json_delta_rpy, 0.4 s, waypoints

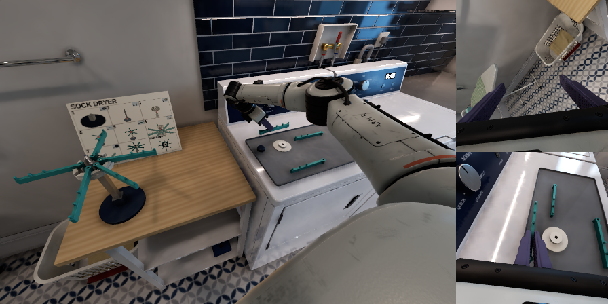R 580 -529 72, -9 -69 -72, -99 14 -1, 8. L 382 538 209, 68 20 -71, -51 -56 -65, 128. Base. Camera 142 -44 483, 64 -39 -67, -52 -85 0

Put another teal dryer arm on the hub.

{"right": {"position": {"x": 17.9, "y": 99.7, "z": 49.4}, "rotation": {"roll": 0.3, "pitch": 0.2, "yaw": 23.7}, "grip": 0.00}, "left": {"position": {"x": -0.2, "y": 0.0, "z": -0.1}}}
